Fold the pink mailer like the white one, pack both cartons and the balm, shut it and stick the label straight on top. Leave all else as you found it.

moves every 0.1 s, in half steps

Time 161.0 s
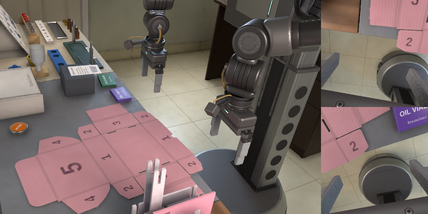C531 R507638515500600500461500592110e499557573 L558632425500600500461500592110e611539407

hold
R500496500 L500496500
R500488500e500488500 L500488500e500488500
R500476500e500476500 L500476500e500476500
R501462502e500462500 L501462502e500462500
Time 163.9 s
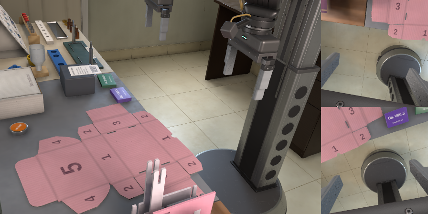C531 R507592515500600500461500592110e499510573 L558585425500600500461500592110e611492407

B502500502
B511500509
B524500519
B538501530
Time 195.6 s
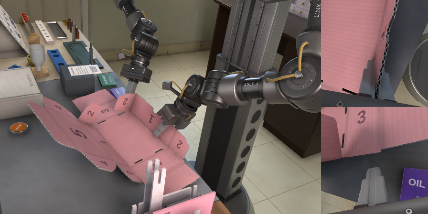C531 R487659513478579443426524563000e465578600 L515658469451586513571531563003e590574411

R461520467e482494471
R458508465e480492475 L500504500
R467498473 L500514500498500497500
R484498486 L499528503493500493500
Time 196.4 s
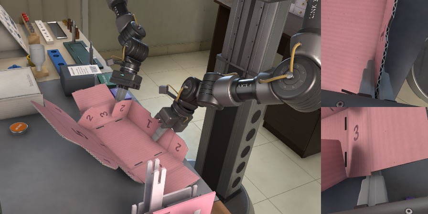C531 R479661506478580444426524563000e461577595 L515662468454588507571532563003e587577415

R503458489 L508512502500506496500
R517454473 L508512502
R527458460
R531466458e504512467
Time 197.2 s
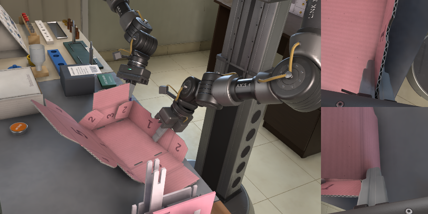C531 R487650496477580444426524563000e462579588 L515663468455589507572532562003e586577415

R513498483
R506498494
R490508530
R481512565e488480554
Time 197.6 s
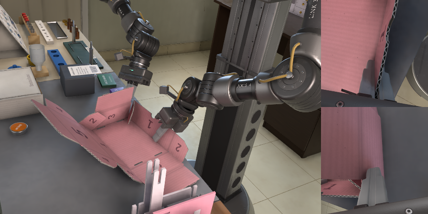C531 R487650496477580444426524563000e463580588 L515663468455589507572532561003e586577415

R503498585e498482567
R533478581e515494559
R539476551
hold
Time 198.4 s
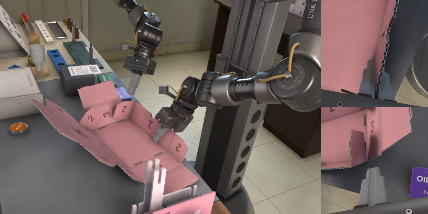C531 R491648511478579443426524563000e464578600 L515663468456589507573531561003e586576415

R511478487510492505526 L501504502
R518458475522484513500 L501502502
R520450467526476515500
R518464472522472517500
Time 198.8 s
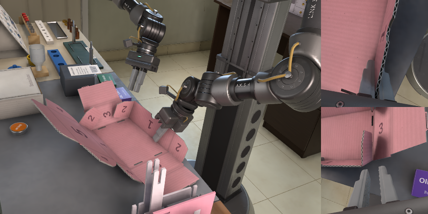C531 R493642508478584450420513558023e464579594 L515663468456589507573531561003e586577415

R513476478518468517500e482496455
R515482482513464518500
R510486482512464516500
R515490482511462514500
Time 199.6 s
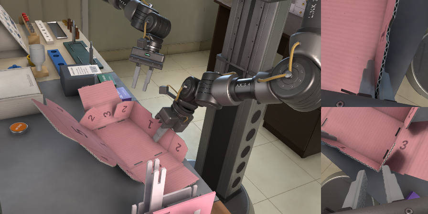C531 R498637500482587454402487515026e462579588 L516663469456589508573531561003e586576415

R512502485506462513500e518516503
R513504487507462512500e514514496
R511506487507460512500e509508488
R511508487506460510500e502504480
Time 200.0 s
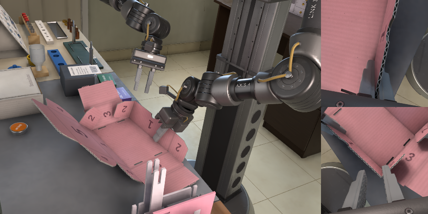C531 R500637497486587453403479490026e465582587 L516663469456589508573531561003e586576415

R512512485506460510500
R512512485505462511500
R511512484505462511500
R512514485506460510500
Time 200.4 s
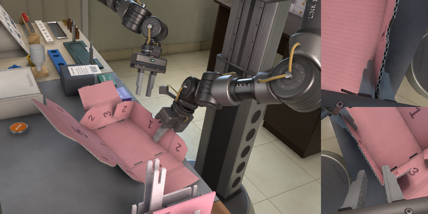C531 R502639495491588453409473467026e464582582 L516663469456589508573531561003e586577415

R512516485505460509500
R511522484504462507490
R508536483503470505500
R501552478502480503500
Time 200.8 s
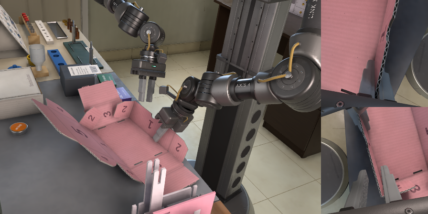C531 R504644491498589455424469443016e462581576 L516663469456589508573531561003e586577415

R493574476
R486586473e514510480
R486576481500500500500
R485554488
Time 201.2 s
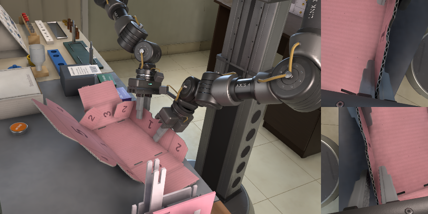C531 R503657487500589455427469439016e465583573 L516663469456589508573531561003e586576415

R492526495
R496510498
hold
R500500500500500500484
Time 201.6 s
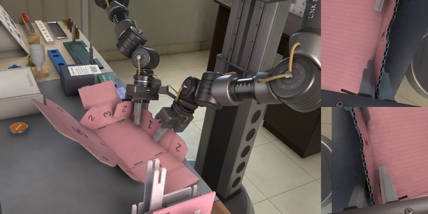C531 R501662486500589455427469439016e465583572 L516663469456589508573531561003e586576415

hold
hold
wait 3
L500500500
hold
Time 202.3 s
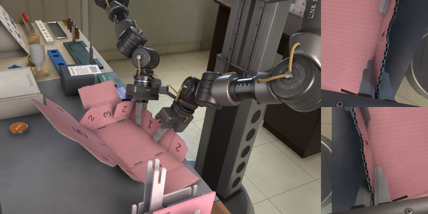C531 R501662486500589455427469439003e465583572 L516663469456589508573531561003e586576415

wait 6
R500502500 L500500500500500500517
R500504500 L501494502
L510464508
R501504502 L519430516
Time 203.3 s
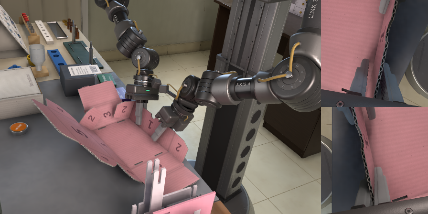C531 R501662486500589455427469439003e465583572 L516661469456590508573531561020e586576414

L523404519
L523404514502498499480e502476473
L522428489509488499500e515474470
L518454461516474500500e535472465
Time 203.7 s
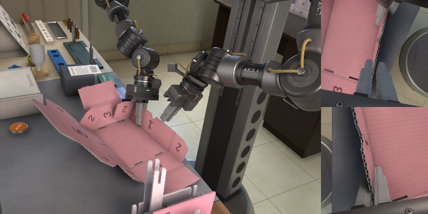C531 R501662486500589455427469439003e465583572 L521644471456589508572530563002e589572409

L517474440521466499500
L514478438522464501500
L509480438522466501500
L507484442523466500500
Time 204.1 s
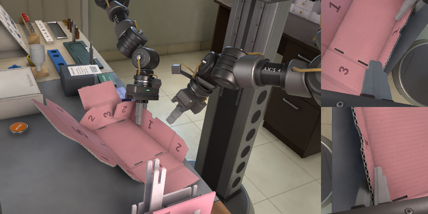C531 R501662486500589455427469439003e465583572 L523639461454588510557521579000e599567403

L501486441523466500500
L498488440523464500500
L497492441522464501500
L493494443521464499500
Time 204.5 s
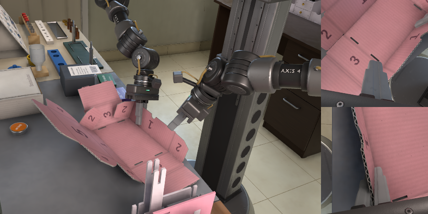C531 R501662486500589455427469439003e465583572 L524637450451586512537508593000e607562399

L491496442521466499500
L486498443522466501500
L483502442522464501500
L480504444522464501500
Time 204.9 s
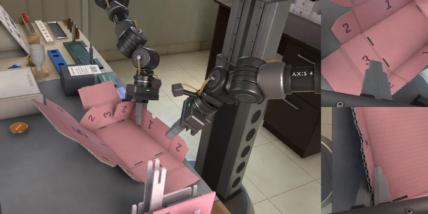C531 R501662486500589455427469439003e465583572 L521636437448584513512492599000e611560397

L477506446522466501500e501492495
L474508446522466501500
L469512446522464501500
L467514445522464498500
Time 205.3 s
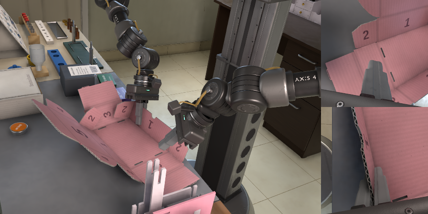C531 R501662486500589455427469439003e465583572 L516638427445582512489478597000e611559397

L463516447522464498500
R500506500 L460518447522466501500
L457522449522466501500
L458522451519466500500
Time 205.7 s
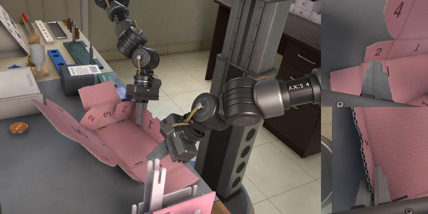C531 R501662486500589455427469439003e465583572 L509641417442581512467464587000e607562398

L470514469513478499500
hold
L499502498
hold
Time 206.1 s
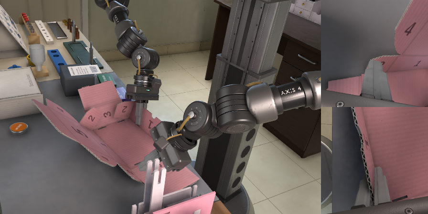C531 R501662486500589455427469439003e465583572 L505643413441580511458459581000e604563400

hold
hold
L477528489
L454554479
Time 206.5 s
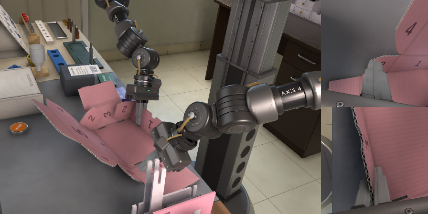C531 R501662486500589455427469439003e465583572 L505644413441580511459459581000e603564400

L441568477
L446560484e427522530
L449548508e434520531
L458534531e452518529
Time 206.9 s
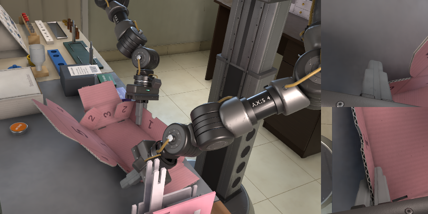C531 R501662486500589455427469439003e465583572 L494656409441580511459459581000e588569406

L497512542e501514513
L539488537e551504492
L563470541e577496481
L558464561e569498486
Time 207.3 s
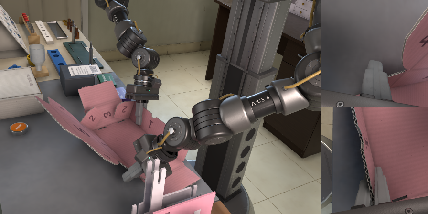C531 R502662486500589455427469439003e465583572 L497655417441580510458459581000e593570406

L540472581e548506499
L517480593e522514510
L493490589e497520518
L478498579e481522526
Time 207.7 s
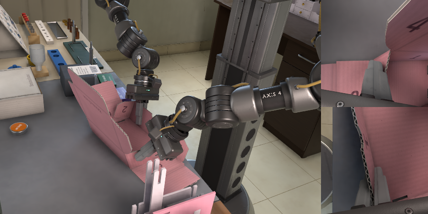C531 R502662486500589455427469439003e465583572 L502651432441580510458459581000e599572407

L468508562e466524528
L458514549e458522531
L450524533e451520530
L450526519e452514529
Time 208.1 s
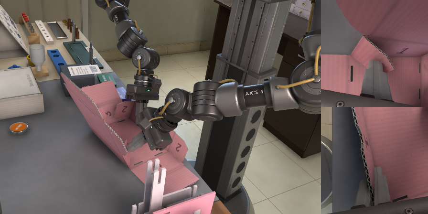C531 R501662486499589455426469440003e465583572 L495653442441580511459459581000e592576413

L460526508e460510522
L472518501
L486512499
L498500501
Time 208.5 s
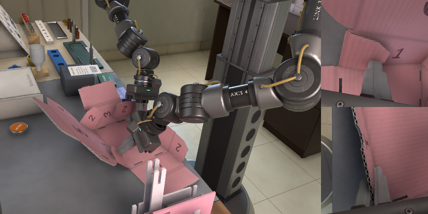C531 R501662486499589455426469440003e465583572 L489657443441580511459459581000e586578416

L533478508
L566456516
L592444516
L599444512e592476463
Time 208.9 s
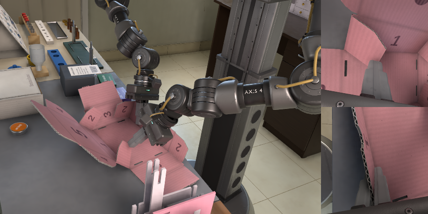C531 R501662486499589455427469440003e465583572 L499650446441580510459459581000e596576412

L604452502e595470463
L606460496e599466466
L611474502e602470480
L613486516e604476493
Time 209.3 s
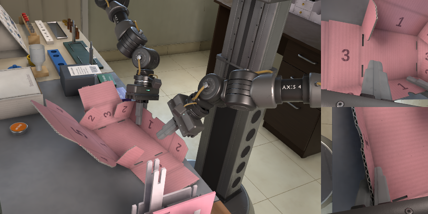C531 R501662486499589455427469440003e465583572 L516643446441580510459459581000e614571406

L615500528e602482506
L607508533e594488515
L575526531e563502522
L538548528e530520531
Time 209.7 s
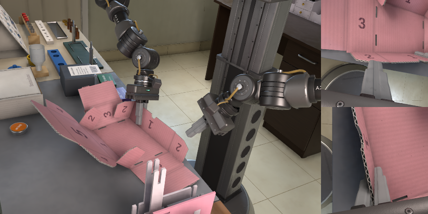C531 R502662486499589455427469440003e465583572 L539643452441580511459459581000e631568409

L508576525e500540538
L495586522e486546542
L478554495e475526517
L461510463e469500488
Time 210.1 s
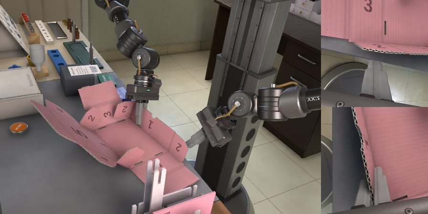C531 R502662486500589455427469439003e465583572 L539657455441580511459459581000e630575415

L451482450e465486474
L447480462e461490479
L443482483e456500489
L440484497e451508497
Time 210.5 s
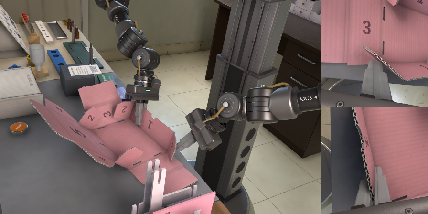C531 R501662486499589455426469440003e466583572 L529654448441580511459459581000e623574411

L441488515e451516504
L446492526e453520512
L458496535e461522517
L469498538e472520519
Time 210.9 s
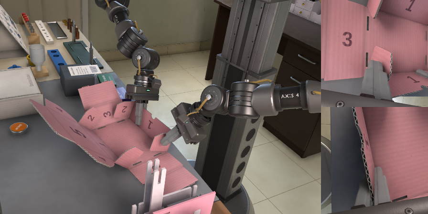C531 R501662486499589455426469440003e466583572 L519652452441580511459459581000e614577413

L481504542e480520521
L489506544e486520523
L496508540e492518521
L499506533e497514518
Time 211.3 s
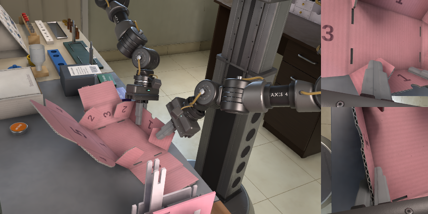C531 R501662486499589455426469440003e465583572 L516653459441580511459459581000e611581417

L503504520e500508512
Le501504506
L501502502
hold
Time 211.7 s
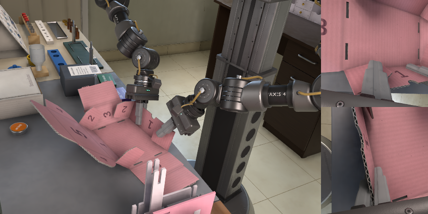C531 R501662486499589455427469440003e465583572 L517653462441580511459459581000e611582418

hold
L492470475
L489440451
L502428438496498500500
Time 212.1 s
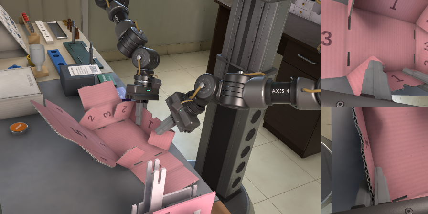C531 R501662486499589455427469440003e465583572 L515646457441580510459459581000e611579415

L529444452491496501500e533462461
L564460470485494502500e562472479
R501502502 L588470483480492503500
R501482502494500494500 L596494495479492501500
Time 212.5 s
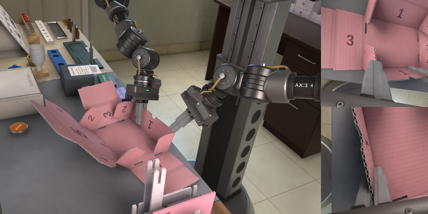C531 R501662486499589455427469440003e465583572 L525639451440580502456466583000e621573410

R499464503488500488500 L586518499481492500500
R498464501487500489500 L570554504484492500500
L554582504487494501500
L528592499
